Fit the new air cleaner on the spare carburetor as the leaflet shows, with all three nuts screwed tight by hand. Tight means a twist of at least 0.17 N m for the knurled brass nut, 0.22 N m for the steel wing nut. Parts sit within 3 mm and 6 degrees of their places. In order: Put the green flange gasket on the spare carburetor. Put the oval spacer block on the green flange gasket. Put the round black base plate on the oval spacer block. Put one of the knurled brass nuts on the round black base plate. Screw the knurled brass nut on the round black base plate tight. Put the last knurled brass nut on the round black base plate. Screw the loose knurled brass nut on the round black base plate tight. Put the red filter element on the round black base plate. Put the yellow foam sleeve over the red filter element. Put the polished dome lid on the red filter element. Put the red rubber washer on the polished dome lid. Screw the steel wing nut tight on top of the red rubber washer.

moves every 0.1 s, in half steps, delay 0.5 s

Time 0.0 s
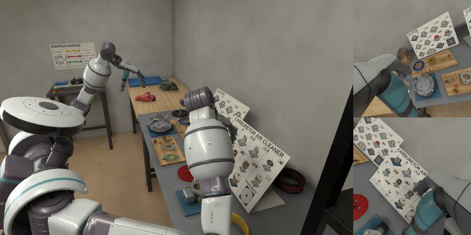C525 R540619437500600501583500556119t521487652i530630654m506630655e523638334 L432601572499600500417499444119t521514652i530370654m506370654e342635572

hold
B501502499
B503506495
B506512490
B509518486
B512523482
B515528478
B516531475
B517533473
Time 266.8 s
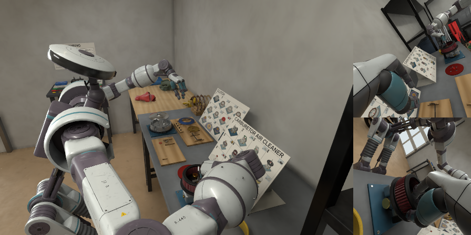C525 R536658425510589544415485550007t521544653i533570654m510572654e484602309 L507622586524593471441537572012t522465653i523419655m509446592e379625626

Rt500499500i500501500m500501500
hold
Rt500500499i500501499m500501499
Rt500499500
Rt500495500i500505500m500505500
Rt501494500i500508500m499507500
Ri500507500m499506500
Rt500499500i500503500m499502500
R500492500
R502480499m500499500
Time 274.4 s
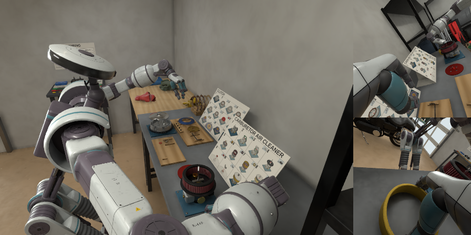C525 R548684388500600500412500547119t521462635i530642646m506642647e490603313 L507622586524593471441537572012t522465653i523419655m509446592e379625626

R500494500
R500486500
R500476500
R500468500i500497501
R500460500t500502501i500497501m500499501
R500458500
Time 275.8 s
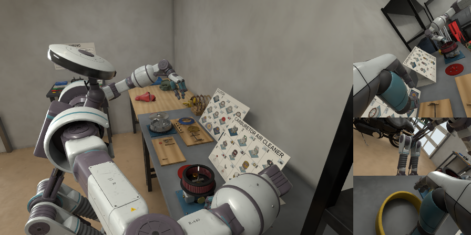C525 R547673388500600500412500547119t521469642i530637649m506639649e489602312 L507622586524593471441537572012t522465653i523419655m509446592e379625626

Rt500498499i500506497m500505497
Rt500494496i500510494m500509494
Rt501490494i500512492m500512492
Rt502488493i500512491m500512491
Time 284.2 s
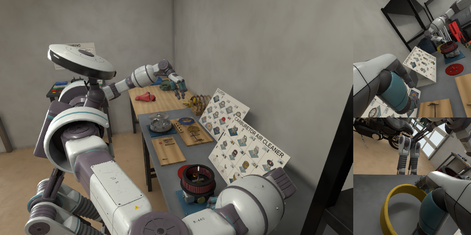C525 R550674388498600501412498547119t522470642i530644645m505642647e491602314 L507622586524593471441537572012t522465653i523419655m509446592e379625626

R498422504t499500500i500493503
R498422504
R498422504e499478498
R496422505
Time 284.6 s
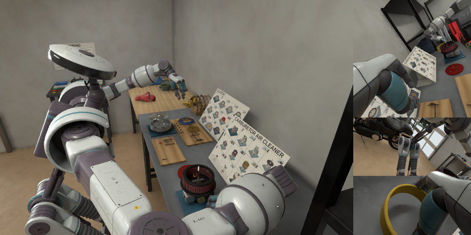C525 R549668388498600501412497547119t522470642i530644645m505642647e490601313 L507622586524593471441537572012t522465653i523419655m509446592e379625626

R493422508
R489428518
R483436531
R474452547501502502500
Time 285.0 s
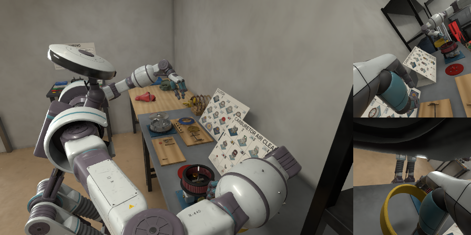C525 R549651389498600501412498547119t522469642i531643646m505642647e490598313 L507622586524593471441537572012t522465653i523419655m509446592e379625626

R466470561499504503500
R462484566499506503500
R461494569e515492510
R461498569501504502500e514490513
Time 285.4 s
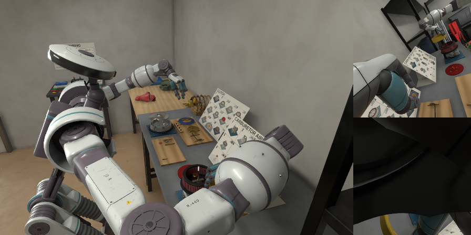C525 R546635393498600501411498546119t522469642i531643646m506642647e491594313 L507622586524593471441537572012t522465653i523419655m509446592e379625626

R461498569501504502500e518492515
R461498569501504502500e519494517
R461498569501504502500e520492518 Le501500502
R461498569501506502500e520492518
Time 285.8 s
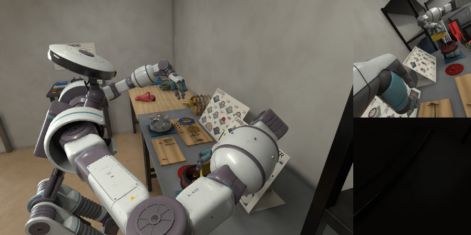C525 R538630406497600500413497549119t522469642i531643646m506642647e494593316 L507622586524593471441537572012t522465653i523419655m509446592e379625626

R462500566e521492520
R471510554503502501500
R481526534503502501500
R490538515
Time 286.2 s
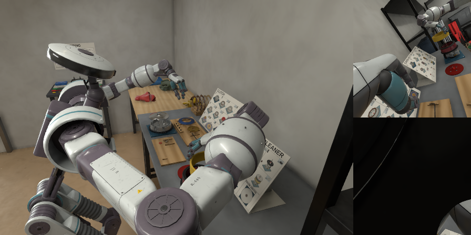C525 R530629421496600500415497552119t522469642i531643646m506642647e498590320 L507622586524593471441537572012t522465653i523419655m509446592e379624626

R498544504
R502544499
R500538500
R500524500
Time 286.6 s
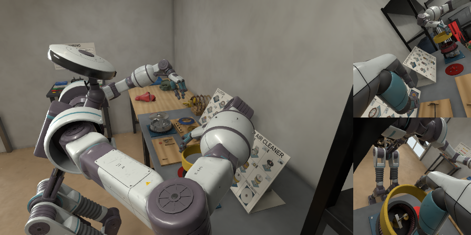C525 R523632433496600499416497554119t522469642i531643646m506642647e502590324 L507622586524593471441537572012t522465653i523419655m509446592e379625626

hold
hold
hold
R498508501498500501500
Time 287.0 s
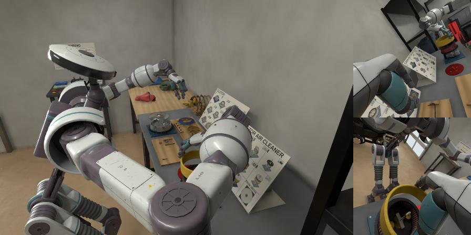C525 R523641433495600500416496554119t522469642i531643646m506642647e502593324 L507622585524593471441537572012t522465653i523419655m509446592e379625626

R499516503
R499518503499500503500
R500516500499500503500t500501500i498493502m501496501
R500516500
R500514500
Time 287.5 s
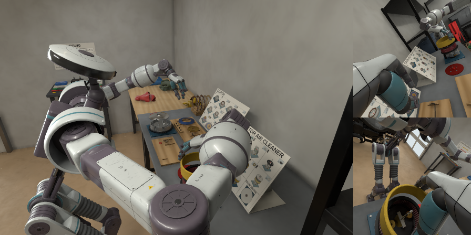C525 R523642433495600500416496554119t522469642i531643646m506642647e502593324 L507622586524593471441537572012t522465653i523419655m509446592e379625626

R499514498
R499514498
R500514500
R500512500
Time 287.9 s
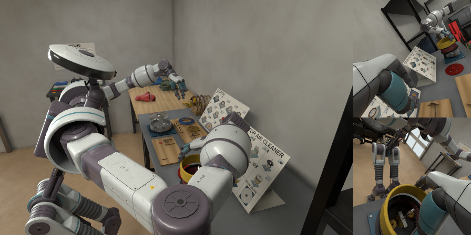C525 R523646434494600499416495554119t522469642i530643646m506642647e503595324 L507622586524593471441537572012t522465653i523419655m509446592e379625626

R500508500
hold
hold
hold
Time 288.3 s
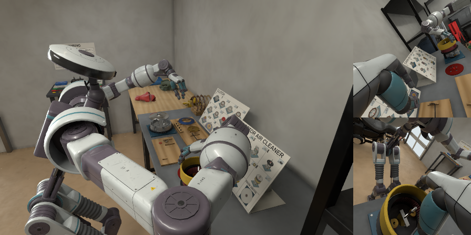C525 R522649433494600499416495554119t522469642i530643645m506642647e503596324 L507622586524593471441537572012t522465653i523419655m509446592e379625626

R500508500
R500518500t498501501i500494503
R500524500502500499500
R500524500e498500497
R499522498502500499500 Le502504499
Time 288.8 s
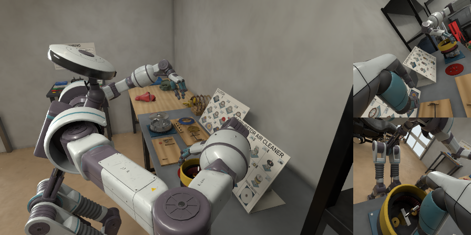C525 R523650434494600499416495554119t522469642i530643645m506641647e503596324 L507622586524593471441537572012t522465653i523419655m509446592e379625626

R500520500502500499500e495504496
R502514499 Le497492499
R499516498e498508497
R500506500
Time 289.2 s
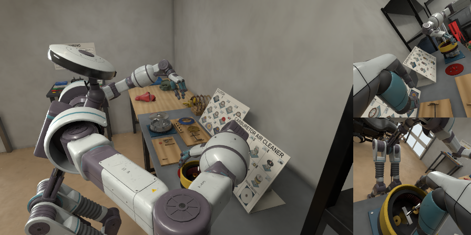C525 R523655434494600500416495554119t521469642i531643646m506642647e503597324 L507622586524593471441537572012t522465653i523419655m509446592e379625626

R501502502502500499500
hold
R500500500
Ri499495502m500497501
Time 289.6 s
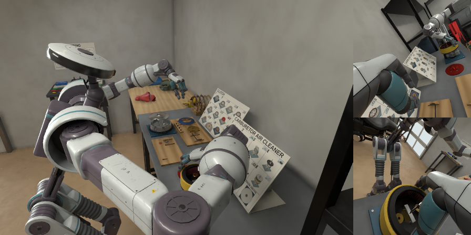C525 R523658433495600500416495554119t521469642i531643646m506642647e502598324 L507623585523593471441537572012t522465653i523419655m509446592e379625625

Ri500498501m500499500
Rt500499500i500501500m500500499
Rt500499499i500501499m500501499
Rt500498499
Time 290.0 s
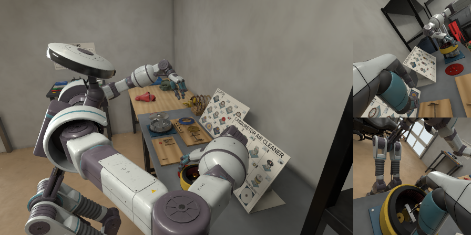C525 R523658433495600501416495554119t521469642i531643646m506642647e502598323 L507622586524593471441537572012t522465653i523419655m509446592e379624625

Rt500498499i500500499m500501499
Rt500496498i500503498m500503498
Rt500494492i500509492m500509492
Rt500492490i499510491m500511491
Rt500496493
Rt500500499i499503497
hold
R500498500
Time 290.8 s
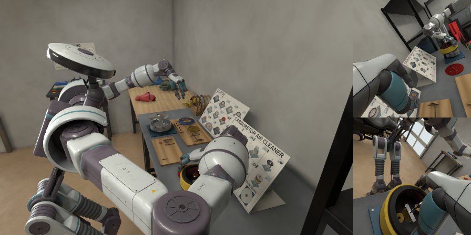C525 R523658434495600501416495554119t521465640i531646643m506645645e502598323 L507622586524593471441537572012t522465653i523419655m509446592e379624625

R500488500t500501501
R500478500
R500466500
R500458500
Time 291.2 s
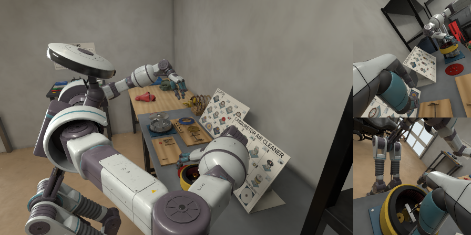C525 R523658434495600501416495554119t521460633i530655635m506655637e502598323 L507622586524593471441537572012t522465653i523419655m509446592e379624625

R500446500
R500438500
R500442500
R501458502
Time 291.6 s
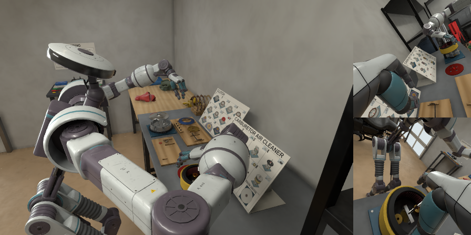C525 R523654433495600501416495554119t521461634i530655635m506655637e502597323 L507622586524593471441537572012t522465653i523419655m509446592e379624625

R501476502
hold
hold
hold
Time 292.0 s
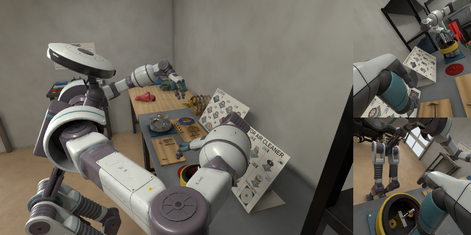C525 R523642433495600501416495554119t521461634i530655635m506655637e502594323 L507622586524593471441537572012t522465653i523419655m509446592e379624625

R506496474501514502500 L484512528492494507500i500499500
R509492448504528502500 L468526560486490515500t500502500i500498500
R510490437505534501500 L456534576483486519500
R509490435505534501500 L454534580484484521500t500502500i499497500
R511492436506534503500 L454538584484484523500i499498500e456472500
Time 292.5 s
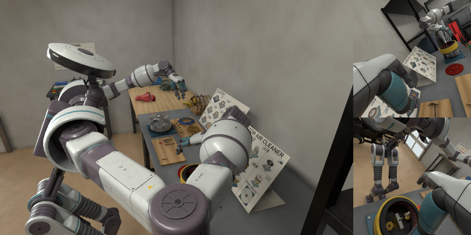C525 R523639434495600501416495554119t521461634i530655635m506655637e502593324 L507622586524593471441537572012t522465653i523419655m509446592e379624625

R514492436505534504500 L455540586482486524500t500502500i499498500e461470500
R514494436504534502500 L455540586481486523500
R511494436504534502500 L454538584483484522500t500503500i500498500
R508498438505534501500 L453540583484484523500
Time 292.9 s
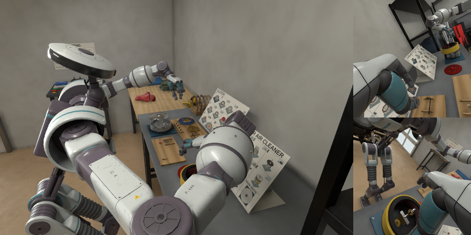C525 R525637423494600505429492570119t521461634i530655635m506655637e488595312 L499628598517592464431537563015t521467653i523418655m509446593e368620625

R508502438505534501500 L453540583484486523500i500498500
R508510438505532501500 L454540584482486524500t500502500
R506516439505532501500e421518472 L454540584482486524500i499498500e504506500
R504524440507534500500 L456542583484486523500
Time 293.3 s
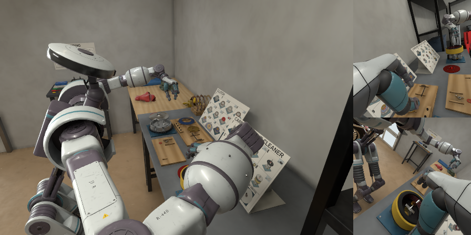C525 R528635409494599510449488585119t521461634i530655635m506655637e472598302 L489636616507587452419533549017t521468653i523416655m509446593e360615625

R502528439507534500500 L453540583484484523500t500502500i499498500
R499534438507534500500 L453542583484486523500i500498500
R498532441507534500500 L453540583484486523500t500502500i500498500
R498532445507530500500 L460540574485488522500t500502501i500498500
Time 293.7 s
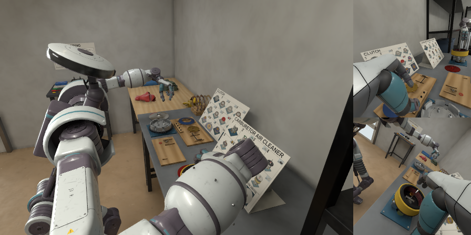C525 R529636396496599516472483595119t521461634i530655635m506655637e455601295 L478644634499580440409524534021t521471653i523414655m509446593e359615625

R501528453506526499500e438514492 L465532564488490519500
R502518471502516499500 L482520536493494511500
R501506490500506500500
L502502499
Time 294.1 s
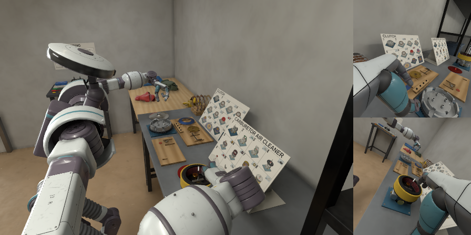C525 R530643383500597523498477597119t521461634i530655635m506655637e436603290 L467652651495571430403513521024t521472653i522411655m509446593e363620625

hold
hold
hold
hold
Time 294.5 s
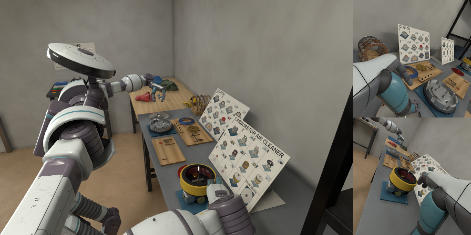C525 R530647375503597526513474596119t521461634i530655635m506655637e428605289 L461657662493564423401504512026t521474654i522410655m509446593e368623625

hold
R499500503
hold
R500498500
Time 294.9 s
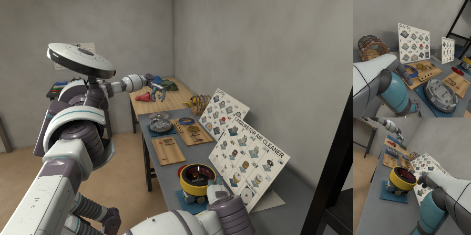C525 R530647375503597526513474596119t521461634i530655635m506655637e428605289 L461657662492564424401504513026t521474654i522410655m509446593e368623625

hold
L498514504
L497538511
L496558516
L494568522e533524497
L493568520
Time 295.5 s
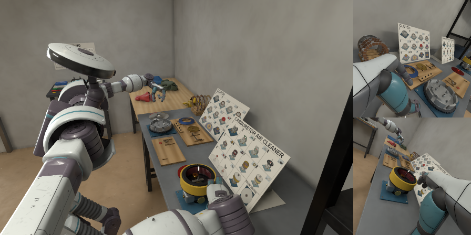C525 R530647375503597526513474596119t521461634i530655635m506655637e428605289 L461657662492564424401504513026t521474654i522410655m509446593e368623625

L496560516
L497544511
L499518505
hold
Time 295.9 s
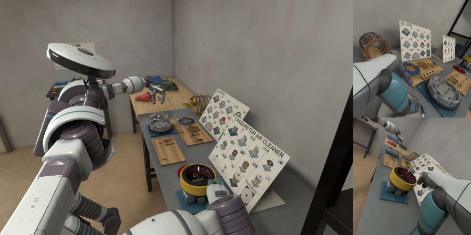C525 R530647375503597526513474596119t521461634i530655635m506655637e428605289 L460666664493564424401504513026t521474654i522410655m509446593e373628624

hold
hold
Re498512501 L506514490501500502500e489512502
L511528480e484516500
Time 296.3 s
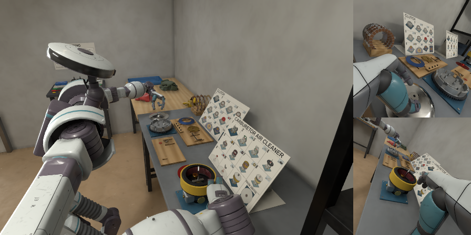C525 R530647375503597526513474596119t521461634i530655635m506655637e428605289 L459677668493564423401504513026t521474654i522410655m509446593e378632624

L514532473499500503500
L512526477
R500502500 L507528480
L502524487
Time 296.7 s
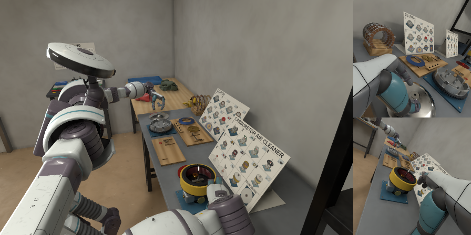C525 R530647375503597526513474596119t521461634i530655635m506655637e428606289 L459677668492564424401504513026t521474654i522410655m509446593e377632624

L500518496
L501518497
L502516499500500500500t494500499
Lt492500499
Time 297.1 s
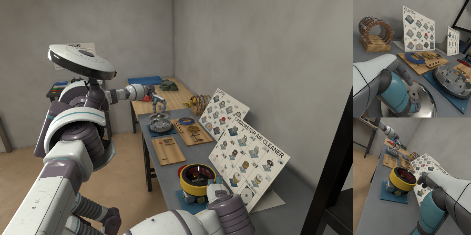C525 R530647375503597526513474596119t521461634i530655635m506655637e428606289 L461684662491564424401502513026t521474654i522410655m509446593e375635623

Lt491500499
Li499499500
L499512498t490500499
L497506499502500503500t488499499i498499500
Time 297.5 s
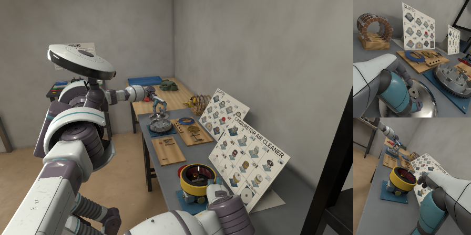C525 R530647375503597526513474596119t521461634i530655635m506655637e428606289 L461686662491564424401502513026t527474654i523410655m509446593e375636623

L497498502501500506500t491500500i499500500
L498498504t496496500i500505500m500500499
Lt500492499i501509499m500500496
Lt500501500i500499500m500500501
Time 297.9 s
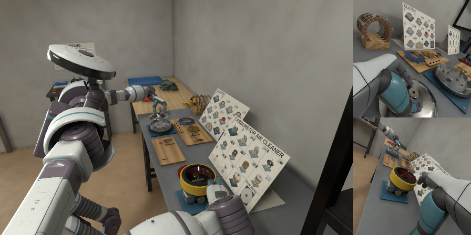C525 R530647375503597526513474596119t521461634i530655635m506655637e428606289 L462686661491564424401502513026t526475653i523410654m509446593e375636623

hold
Lt499501501i500500501
Lt499497500
Lt499496500i500505500
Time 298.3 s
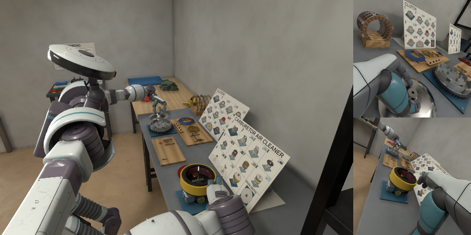C525 R530647375503597526513474596119t521461634i530655635m506655637e428606289 L461685661489564424401498513024t522473653i522412655m509446592e374635623

Lt499494500i501506500
Li501506500
Lt499495500i501506500
Lt498495500i500506500
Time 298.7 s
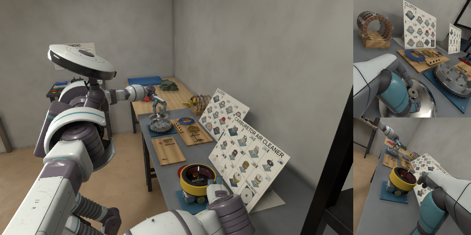C525 R530647375503597526513474596119t521461634i530655635m506655637e428606289 L461685662489564424401499513023t522473653i522412655m509446593e375635623

Lt498494500i500501500
Lt498496499i500505499
Lt499490497i502511497m500500497
L500498500t500484495i503518495m500501496
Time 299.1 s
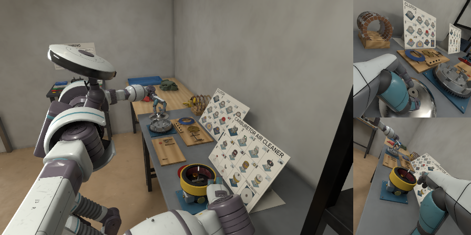C525 R530647375503597526513474596119t521461634i530655635m506655637e428606289 L461685662489564424401499513016t523469654i523419655m509446593e374635623

L500494500t500482495i503519494
L500492500t500481495i503519494m500500496
L500490500t501487497i502514496m500500496
L500488500t501491498i501509498m500500496
L500488500t502490498i501510497m500500496
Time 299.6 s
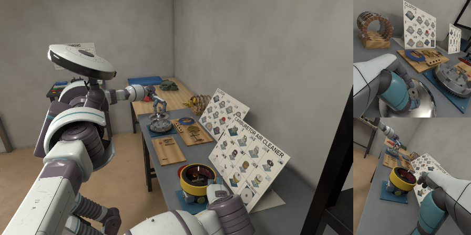C525 R530647375503597526513474596119t521461634i530655635m506655637e428606289 L461685662489564424401499513012t523466653i523421655m509446591e374635623

Lt502491498m500500496
Lt502489498i502512497m500500496
Lt502487497i502513496m500500496
Lt502485496i502515496m500499497
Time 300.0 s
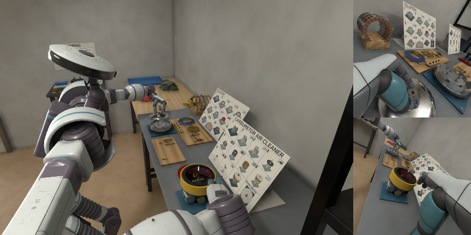C525 R530647375503597526513474596119t521461634i530655635m506655637e428606289 L461683662489564424401499513012t521466653i523421655m509446586e374634623

L500496500t503482496i503517495
L500484500t503481495i503519494m500498499
L500470500
L499464498m500499499
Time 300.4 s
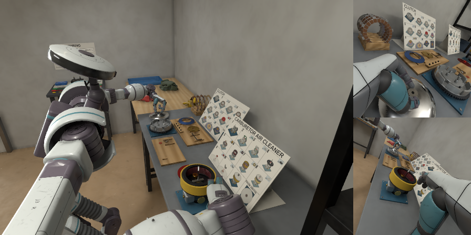C525 R530647375503597526513474596119t521461634i530655635m506655637e428606289 L461682662489564424401499513012t521466653i523421655m509446581e373633623

L499462498
L498462501
L499464503
L500466500
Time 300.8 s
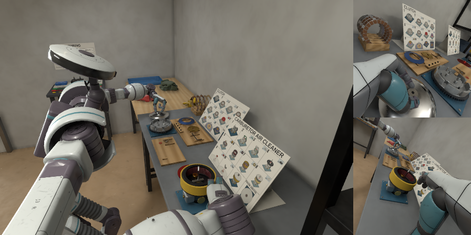C525 R530647375503597526513474596119t521461634i530655635m506655637e428606289 L461679662489564424401499513013t522466653i523421655m509444579e373632624

L502468499
L500478500
Le499490503
hold
